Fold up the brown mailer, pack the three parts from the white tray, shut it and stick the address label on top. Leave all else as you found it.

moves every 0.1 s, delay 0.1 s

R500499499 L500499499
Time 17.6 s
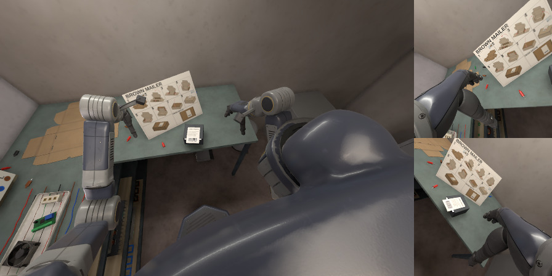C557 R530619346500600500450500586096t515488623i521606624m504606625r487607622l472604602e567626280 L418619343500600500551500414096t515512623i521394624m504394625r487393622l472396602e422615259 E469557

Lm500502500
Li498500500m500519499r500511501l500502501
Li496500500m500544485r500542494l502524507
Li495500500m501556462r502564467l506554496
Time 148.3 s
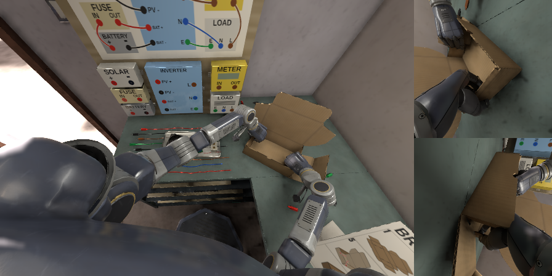C555 R612661327561556556432502573000t510539623i517550625m506545563r490543556l478542551e550633224 L565659361508587549418478552015t514467623i522436626m504438624r488441622l472439609e478611312 E520555

Lt506470487i499521492r500501500
Lt506469486m501508497
Lt506468485i499521491m500508496
hold
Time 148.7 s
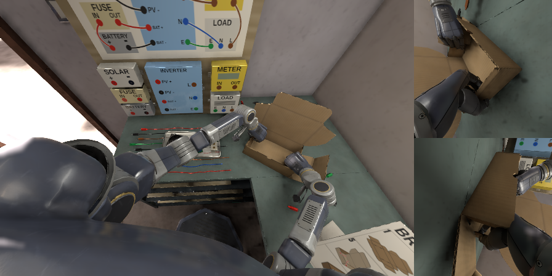C555 R612661327561556556432502573000t510539623i517550625m506545563r490543556l478542551e551633224 L565659361508587549418478552013t514466623i522437626m505439624r488442622l472441609e478611312 E520555

hold
L500502498501501493500t507471487i500519493r500501500
L499502499501502486500t506474490i501517494m500506498
L499502499501502484500t506477491i501515495
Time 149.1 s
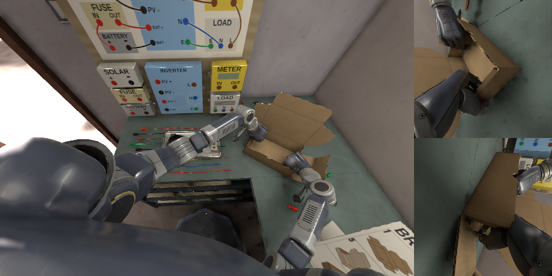C555 R612661326561556556432502573000t510539623i517550625m506545563r490543556l478542551e550633224 L565659361512586549417481553012t514466623i520438625m504439624r488442622l472441609e476613311 E520555

L500502499501501484500t506480493m500504499r500504498
L500503499501500484500t506482493i498514495
L500503499502500483500t506483494i498512496
L500504500502499483500
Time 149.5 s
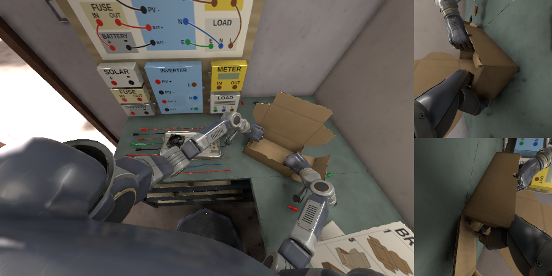C555 R612661326561556556432502573000t510539623i517550625m506545563r490543556l478542551e551633224 L565659361533580550416500554011t514465623i522439625m504439624r487441622l472441609e469620304 E520555

L500506500501499484500t506483495i500510497
L501512500500499490500t506484495i500509497
L501517500
L500518499t503483494m501502499r501504499
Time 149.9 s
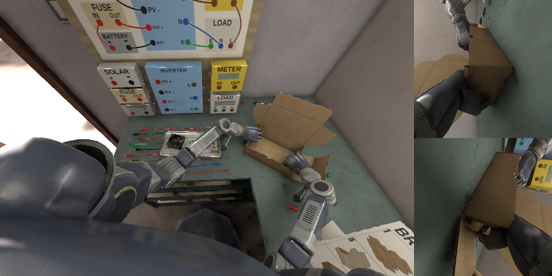C555 R612661327561556556432502573000t510540623i517550625m506545563r490543556l478542551e551633225 L565659361549570553417517554011t513467623i521441625m504440624r487440622l472439610e466624298 E520555

L500519499
L501515500
L501510500
L501509500
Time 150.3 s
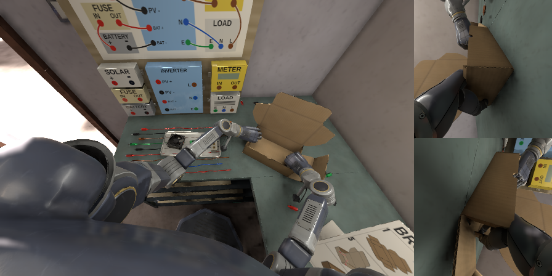C555 R612661327561556556432502573000t510540623i517550625m506545563r490543556l478542551e551633225 L565660362547571553417517553009t512465623i521443624m504440624r487440622l471439610e466624299 E520555

hold
L501514499
L501519499
L500523499l501502499
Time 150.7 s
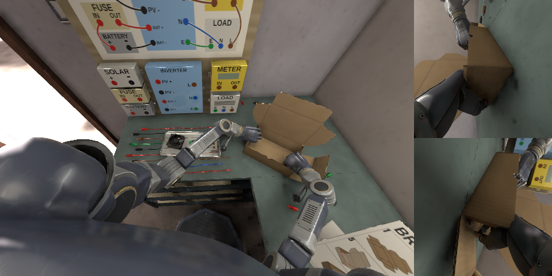C555 R612661327561556556432502573000t510540623i517550625m506545563r490543556l478542551e551633225 L565660362548570553417517553009t512465623i521443624m505440624r487440622l471439610e466624298 E520555

L500526498i500505498
L500527498
L500527498r500504499
hold
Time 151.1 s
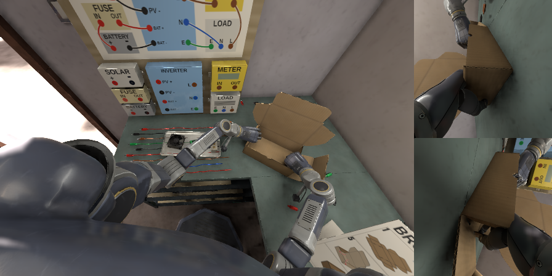C555 R613661328561556556432501573000t510540623i517550625m506545563r490543556l478542551e551634226 L565661362546571553416517551006t510465622i521446623m505441623r487441622l471438609e466624299 E520555

L500523498
L500518499r500502499
L501512499500502497500
L501511499
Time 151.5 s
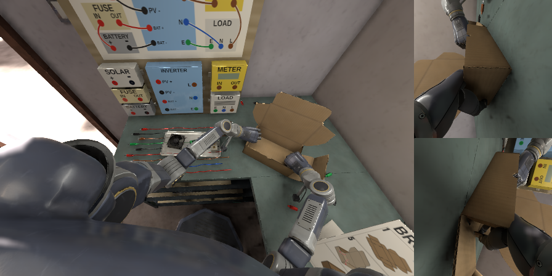C555 R612661328561556556432502573000t510540623i517550625m506545563r490543556l478542551e551634225 L565661362545572553416515552006t509465622i521446623m505442623r487442622l471439609e466624299 E520555

Lr501503499
hold
hold
R499511498 Lt508476490i499507497m500502499r500504498
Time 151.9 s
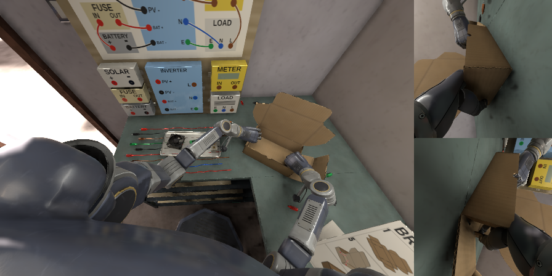C555 R612660327561556556432502573000t510539623i517550625m506545563r490543556l478542551e551633225 L565661362546571553416516551006t510465622i521446623m505442623r487441622l472439609e466624298 E520555

R500504499t507528487i505474485 Lt509469486i499510495m500504498r500505498
R499501501t503510497i502490496 Lt509468485i499512495m500506498
Rt500499500i500501500 Lt509468485
Rt499498500i499502500 Lm500504499
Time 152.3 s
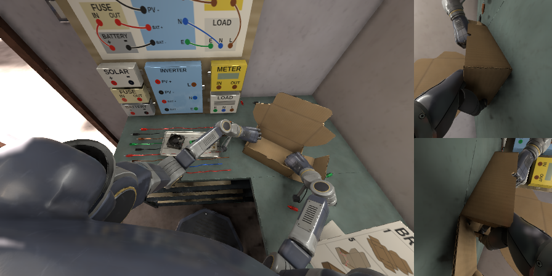C555 R612660326561557555433501574000t511539624i517551625m506545563r490543556l478542551e550633224 L564661361546571553416516551004t510464622i521447622m505443622r487441622l472438609e465624298 E520555

Rt500497500i499503500
Rt500497500i499504500
Rt502492500i498511500m500498504r500499502l501498502
Rt504491500m500499504r500498506l501498505
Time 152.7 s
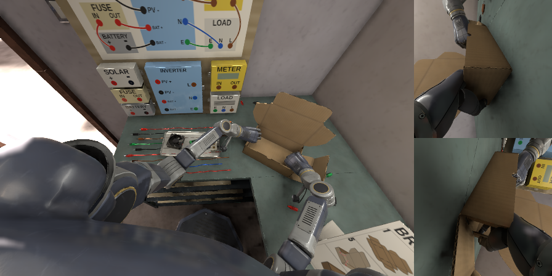C555 R612660327562554557432500574000t510535624i517553625m506545563r490543556l478542551e550633223 L564661361546571553416516552004t510464622i521447623m504444623r487441622l472438609e465624298 E520555

Rt505492500m500499508r500499504l500499504
Rt505495500r500499503l500499503
R500502501m500500503r500500502l500500502
R500488501t503499500m500500502
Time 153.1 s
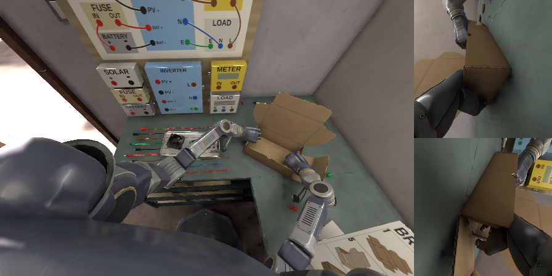C555 R612660327562554557432500573012t515526624i515564625m506543570r490541561l478540555e550633223 L564661361546571553416516552004t510464622i521447623m504444623r487441622l472438609e465624298 E520555

R501471500t501494500i500507500m500500502r500500502l501500502 Lr501506498
R503461498501501501500t500486500i500514501r500500502 L501510499
R507461496500501503500t498490500i500513500m500500502r500500502l500500502 L500508499
R510470495499500506500m500500502r500500502l500500502 L497508498501499498500
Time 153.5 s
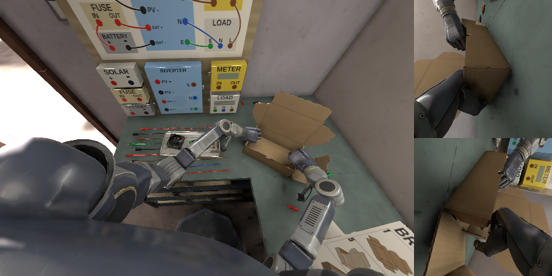C555 R612648326562553557432500574021t517520624i515570625m506543572r490541563l479539558e550633224 L564661361547571553416516552004t510464622i521447623m504444623r487441622l472438609e465624298 E520555

R512481496498498507500t498500500i500503500 L493508497501496498500
R512486498497497507500 L489508495501494499500
R510487500497495508500r500499501 L484508492501493499500
R510488503497494508500 L481508491501491498500
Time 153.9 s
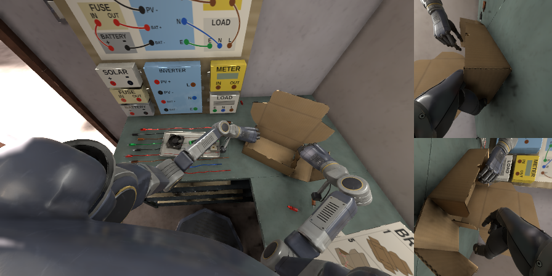C555 R616638324555561557431495572031t515515624i515578625m506543574r490541565l478539559e553633232 L561661361544571555413516547004t510463622i521446623m504443623r487441622l472438609e463626294 E520555

R510488506497493507500 L480508491501489499500
R511489509497492507500 L481509491501489499500i499515493m500506497r501507497
R511489511496492508500 L481509491501489499500
R511489512495492507500e526483533 L481508490501489499500i500514494m500505498
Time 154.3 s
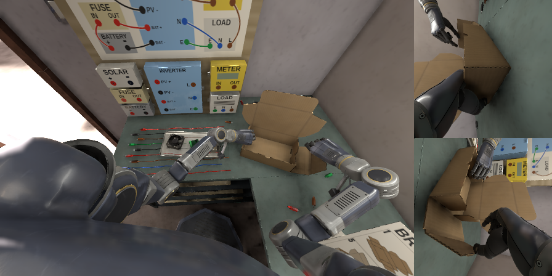C555 R621634327541569560424489564031t515515624i515579626m506543574r490540566l478539560e563630246 L554661358535571561407517534004t510462622i520445624m504442623r487441622l472439609e459630284 E520555

R511489513495492507500 L481508491502489499500
R511488513495493507500 L483508491502490500500
R511488512495495506500 L485509491501491500500
R513489509495497506500 L488509492501493500500
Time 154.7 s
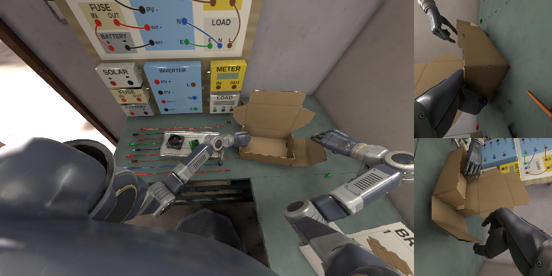C555 R625629332525577558418485556030t515515624i515578626m506543574r490540566l478539560e575621259 L547660356525571566403517518004t511462622i522444624m504442623r488442622l472440609e455633274 E520555

R512489507495498506500 L490509494501495500500
R507493504 L493510495501497500500
L496512496
R499499500500500500500
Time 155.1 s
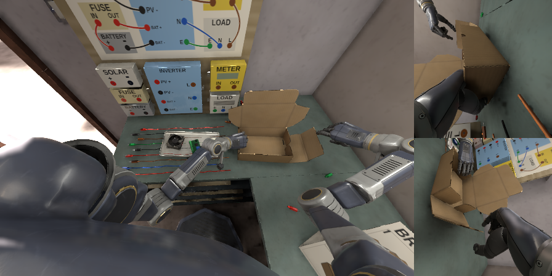C555 R630625335517582554418481554030t515515624i515578626m506543574r490540566l478539560e583614265 L543661355520570568402518510004t511462622i522444624m504442623r488442622l472440609e454633269 E520555

hold
R499500500
hold
hold
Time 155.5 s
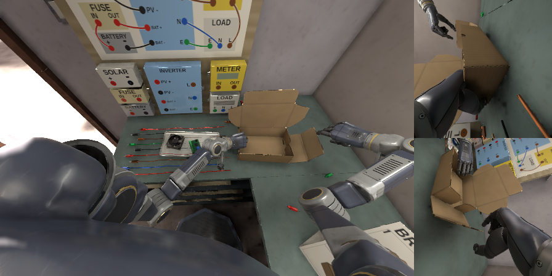C555 R630625335517583554418481554030t515515624i515578626m506543574r490540566l478539560e583614265 L543661355520570568402519510004t511462622i522444624m504442623r488442622l472440609e454633270 E520555

hold
R498499500
hold
R498499499
hold
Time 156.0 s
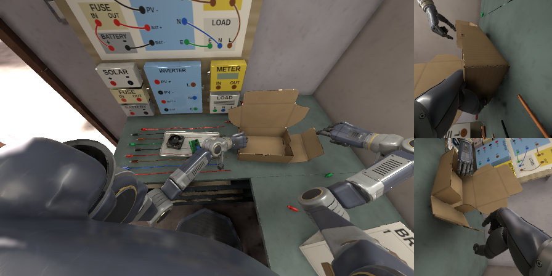C555 R630625335517582554418481554030t515515624i515578626m506543574r490540566l478539560e583614265 L543661355520570568402519510004t511462622i522444624m504442623r488442622l472440609e454633270 E520555

hold
hold
L500512497
L503512497
L506512498
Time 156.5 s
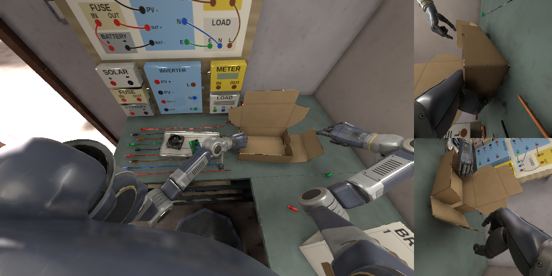C555 R630625335517582554418481554030t515515624i515578626m506543574r490540566l478539560e583614265 L544661355520570568402518510004t511462622i522445624m504442623r488442622l472440609e454633270 E520555

R500500501 L507512498
L505512498
Li498512494r500505498
hold
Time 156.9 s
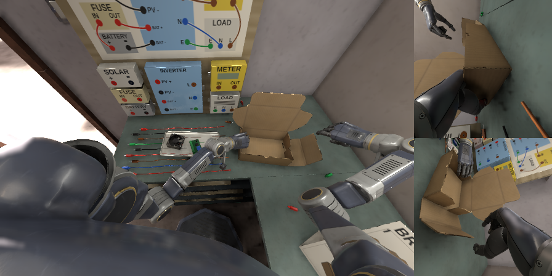C555 R630625335517582554418481554030t515515624i515578626m506543574r490540566l478539560e584614265 L546661355519571568402518510003t510464622i522447623m504443623r488441622l472439609e456633272 E520555

hold
Rt500499501i500501500m500500501
Rt500493501i501508501m499501511r500499505l501499501
Rt500484501i503517501m498512532r499501525l502497513
Rt500477499i505523499m498540547r498526550l499509538
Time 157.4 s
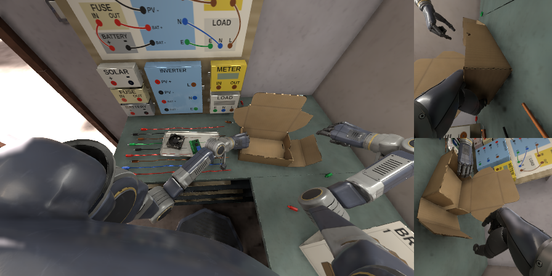C555 R630625335517582554418481554033t515514625i515580626m506543577r490540567l478539560e584614265 L546661355519571568402517510003t510464622i521447623m504443623r487441622l472438609e456633272 E520555

Rt500479498m498559539r496557550l494540547
Ri503511498m500545521r499559531l492567529
Rm500526503r499545507l492554508
Rm500512499r501517498l499528495
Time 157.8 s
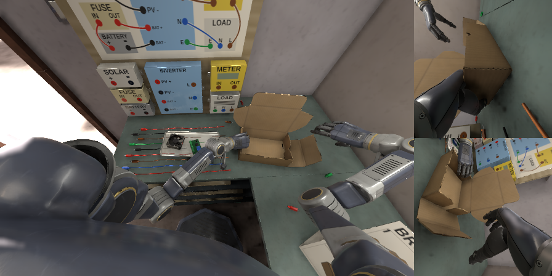C555 R630625335517582554418481554095t515489624i520603625m504595626r487586623l474572609e584614265 L546661355519571568402517510003t510464622i521447623m504443623r487441622l472438609e456633272 E520555

Rr500509498l500509496
R506504499t500507501i500492500m500491499r500492499l501491504
R518509496498501502500t500516501i500489500m500488500r500488500l501492504
R526512494497503503500i500488500m500488500r500488500l501491504
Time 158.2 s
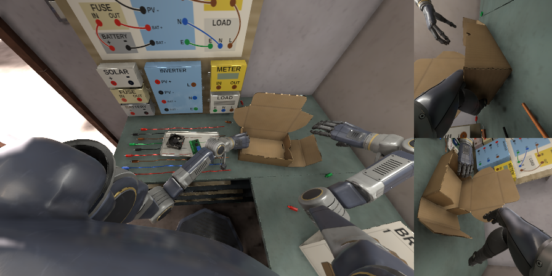C555 R631625335517582554418482554096t515490623i521603625m504604625r488603621l472601604e584614265 L546661355519571568402517510003t510463622i522447623m504443623r487441622l472438609e456633272 E520555

R528514494497503503500t500512500i501489500m500488500r500488500l501489502
R526514494497503504500t500512500i501487500m500488500r500488500l500488501
R524515495497503503500t500513500i500487500m500488500r500488500l500489500
R519517496498503502500t500504500i500499500m500499500r500495500l500499500
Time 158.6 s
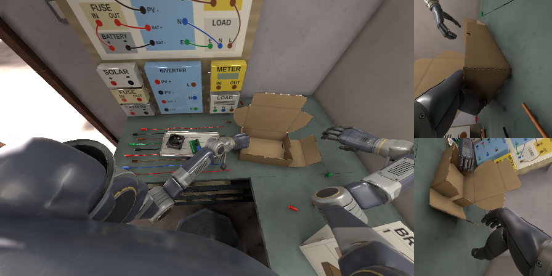C555 R642631332514586550421479558064t515507624i521586625m504586625r488586621l473584610e592609265 L546661355519571568402517510003t510464622i521447623m504443623r487441622l472438609e456633272 E520555

R511519498498502502500t501515498i500494499m500497499r500496500l500499500
R504521501t500503500i500496500m500495500r500497500l500499500
R498522502i500495500m500495500
R494521502500501500500m500496501r500498500
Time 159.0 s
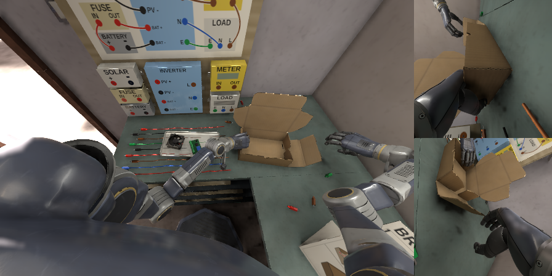C555 R648640331513587547423479561044t515520624i521578625m504580625r488579621l473580609e596606263 L546661355519571568402517510003t510464622i521447623m504443623r487441622l472438609e456633272 E520555

R493521502
R485517504500499502500m500499500
R470509508501496504500
R463501511503493506500
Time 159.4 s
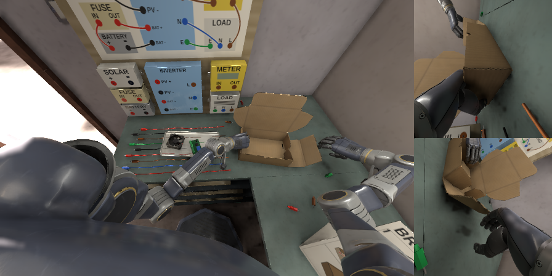C555 R644649332511588547424478561044t515517624i521576625m504577626r488577622l473579609e593609262 L546661355519571568402517510003t510464622i521447623m504443623r487441622l472438609e456633272 E520555

R463498510505491509500
R466495509506490511500
R468491509507489512500
R470491508507489512500
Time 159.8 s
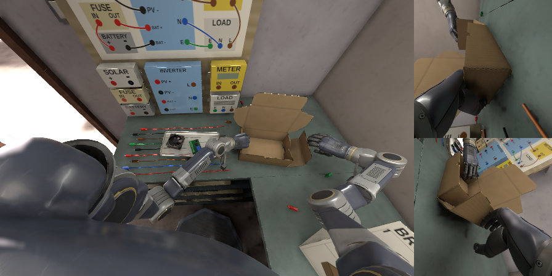C555 R628648337494584553421464549044t515517624i521576625m504576625r488577622l473579609e589612264 L546661355519571568402517509003t510464622i521447623m504443623r487441622l472438609e456633272 E520555

R472494508507489511500
R474497508508490510500
R475499507508491509500
R477502506506492506500i500502501
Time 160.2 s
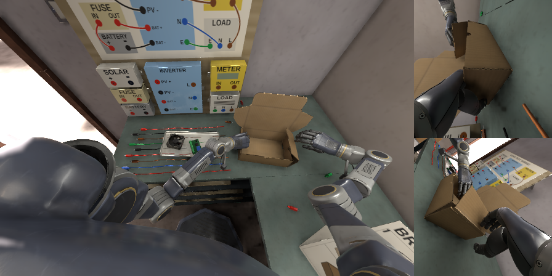C555 R614644341472575560422446530043t515517624i521575625m504576625r488577622l473579609e589609267 L546661355519571568402517509003t510464622i521447623m504443623r487441622l472438609e456633272 E520555

R480503506505493502500
R482505506503495498500i501502500
R484509505499497494500
R487512504496499490500t500503500i500497500m500499500r500498500l500498500
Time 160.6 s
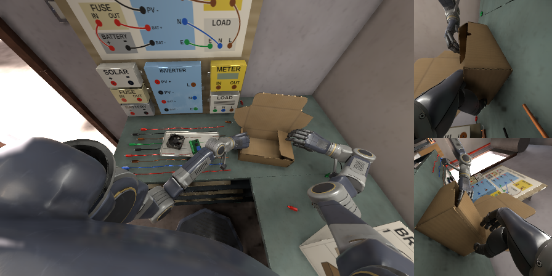C555 R605645344462569562422441518044t515517624i521577626m504576625r488577622l473579609e588609268 L546661355519571568402517509003t510464622i521447623m504443623r487441622l472438609e455633272 E520555

R491511502495499486500t501508499i500494500m500498500r500495500l500494500
R495510501495499483500r500493500l500493500
R496510501495499482500t501507499i500495499m500498499r500494500
R496512501495499482500t502506499i500495499m500498499r500496500l500496500
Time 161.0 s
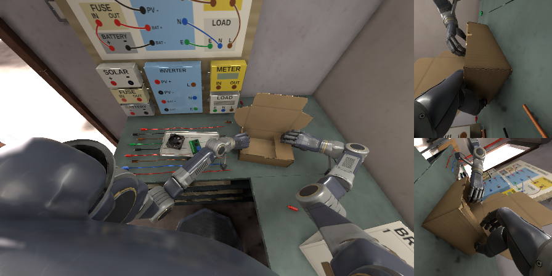C555 R602650344476579557411459519039t514521624i521574626m504575625r488573622l473574609e581614268 L546661355519571568402517509003t510464622i521447623m504443623r487441622l472438609e456633272 E520555

R496512501494499483500m500498500
R497512501494500483500t502506499
R497512501495500483500t502507499i500498500m500498500r500499500
R497511501495500484500t502508499i500497500m500498500r500498500l500499500e487507497
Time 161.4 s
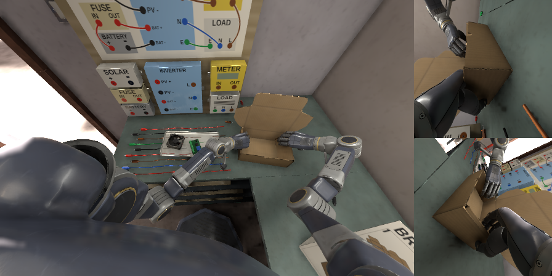C555 R602654344498587550403486521033t514523623i521570625m504573625r488569621l473570609e576617265 L546661355519571568402517509003t510464622i521447623m504443623r487441622l472438609e456633272 E520555

R497510501494500484500t502509499i500496500m500497500
R497509501494500484500t502510499i500495500l500498500
R496509501495500484500t502512498i500495499m500497499r500498500l500498500
R497507501496500488500t502514497i500494499m500497499r500498500l500497500
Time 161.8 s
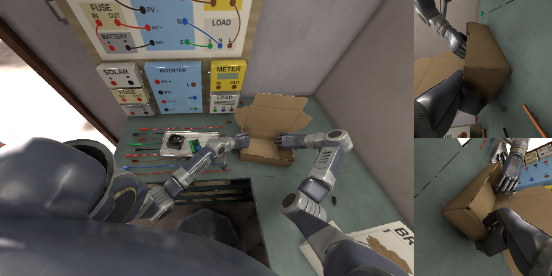C555 R602658345520588543403512521029t515525624i520568625m504570625r488567621l472569609e571620264 L546661355519571568402517509003t510464622i521447623m504443623r487441622l472438609e456633272 E520555

R499505500t502516496m500497499r500497500
R501504499t502517496i500495499m500497500
R502504499t502518496i500494499l500499500
R502504499t502518496i500492499m500498500r500499500l500499500
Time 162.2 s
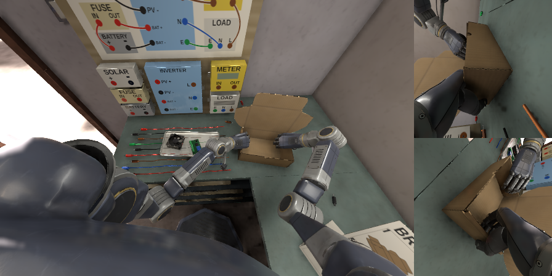C555 R602659345529587540405523521025t514527624i520566625m504567624r488564621l472567609e570621263 L546661355519571568402517509003t510464622i521447623m504443623r487441622l472438609e456633272 E520555

R502503499t502518495i500490498m500497499r500499500l500498500
R502503500t503518495i500488497m500497499r500498500l500498500
R502503500t503519494i500486496m500496499r500498500l500497500
R502503499
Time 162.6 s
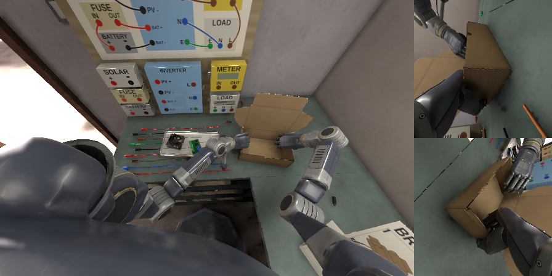C555 R603659344529587540405522520020t514531623i520567625m504565624r488563621l472565609e570621263 L546661355519571568402517509003t510464622i521447623m504443623r487441622l472438609e456633272 E520555

Rt503520493i500484495m500495499r500499500
hold
Rt504521493i500483495m500494498r500499500
Rt504522492i500482495m500494498l500499500
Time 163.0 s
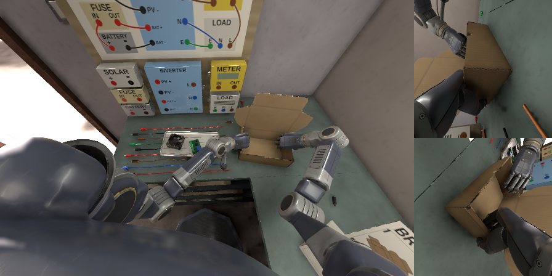C555 R604659344529587540405522520018t514532623i521566625m504564624r488561621l472563609e571621263 L546661355519571568402517509003t510464622i521447623m504443623r487441622l472438609e456633272 E520555

Rt504523491i499482494r500498500
Rt504525491i499481494m501493498l500498500
Rt505526490i499480493
hold
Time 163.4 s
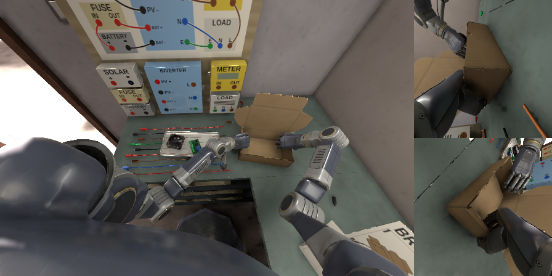C555 R604659344529587540405523520016t514533623i521565626m504563624r488560621l472562609e571621263 L546661355519571568402517509003t510464622i521447623m504443623r487441622l472438609e456633272 E520555

Rt505528489i499479493m500492497r500499500
Rt505529488i499479492m500491496l500499500
R500502499500500501500 Lt509471486i499510495m500504498
R500502499505499505500t505525490i499481493m500492497r500499500 Lt508474489i499508497m500502499r501505498
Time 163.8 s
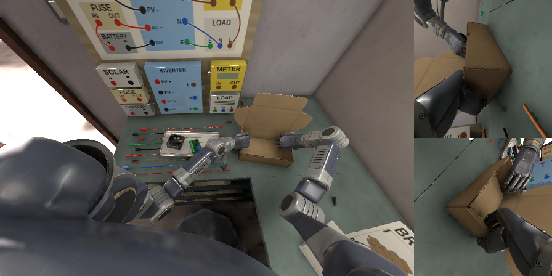C555 R604659344529587540405523521014t514534623i521564626m504562624r488559622l472560609e571621263 L546661355519571568402517509003t510464622i521447623m504443623r487441622l472438609e456633272 E520555

R501502498510499509500t505522492i499482494m500493498 Lt508477491i499506497
R501502498512499511500t505520493i499484494m500494498 Lt508479492i499505498m500501499
R501502499512499511500t505519494i499485495m500495498r500497499 Lt507480493i499505498m500501500r500504498l500503500
R502502499512499511500t505518494i498486495 Lt507481494
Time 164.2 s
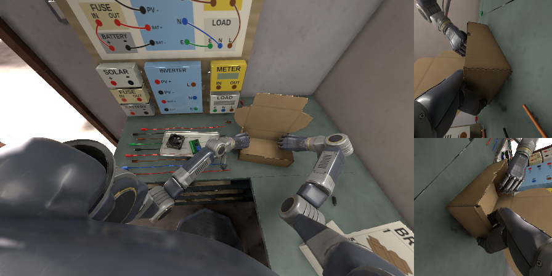C555 R604658344519584551403509521013t514534623i522562626m504561624r488559622l472560609e571622261 L546661355519571568402517509004t510464622i521447623m504443623r488441622l472438609e456633272 E520555

R502503500513500511500t505517495i498487496 Lt507482494i499504499m500501500
R502504500513501511500i499488496m501496498 Lr500503499
R502506500512502511500t505516495i499489496r500496498 Lt507483494l500504499
R501511501508501507500 Li500504498
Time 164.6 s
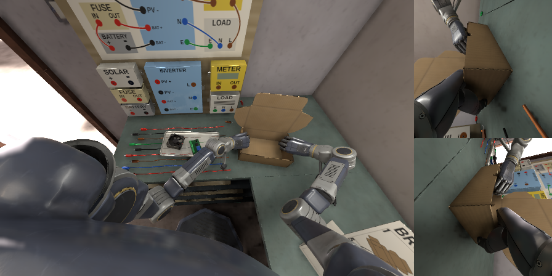C555 R604659344507575566403490521012t513534623i521561625m504561624r487560622l472560609e571623259 L546661355519571568402517509005t510464623i520446624m504443624r487440622l472438610e456633272 E520555

R501516500t506516495i499491497r501494498l501498500
R500517500t504517494m500497499r501496498
R500518500
R500513500l501498499 Lt507484495i500504499
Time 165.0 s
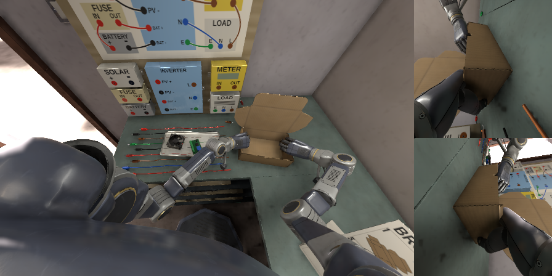C555 R605660345504570571404484521010t512534623i520559624m504560624r487560622l471561610e572623259 L547661355519571568402517509005t510464623i520446623m504442624r487440622l472438610e457633273 E520555

R500509501
R500508501r500497499 Lm500500499
hold
R500513501 L501513499502503499500
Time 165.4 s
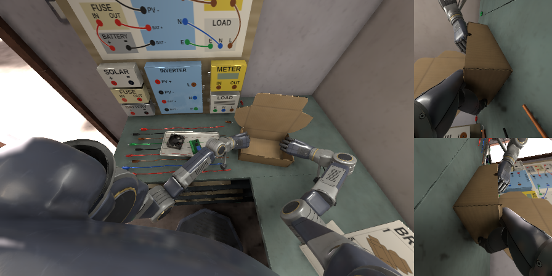C555 R605660344504571570404484521009t511535623i520558624m504560624r487560622l472561609e572623259 L547661355519571568402517509005t510465623i521446624m504442623r487440622l472438610e456633273 E520555

R500518500 L502515498502505499500i500503498m500501500
R500522499 L502519498
R500525499r501497499 L502522498501503500500r501503499
R499526499t506515495 L501523497
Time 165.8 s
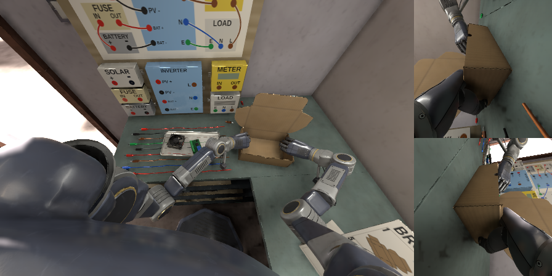C555 R605660345505571571404484522008t511535623i520557624m504559624r487560622l471561609e573623259 L548661356520571568402518511005t510465623i521447623m504443623r487441622l472438610e457633274 E520555

R499526499
L502523498
hold
R500523500
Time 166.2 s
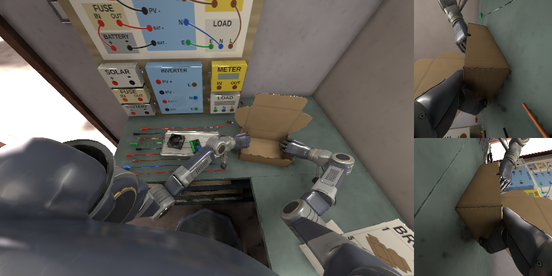C555 R606661345506572569404485524006t509536622i520554623m504558623r488559621l471561609e573623260 L548661356520571568402517511005t509465623i521446623m504443623r488441622l472438609e457633275 E520555

hold
hold
R500509500 L502510497
R499498499 L501499496
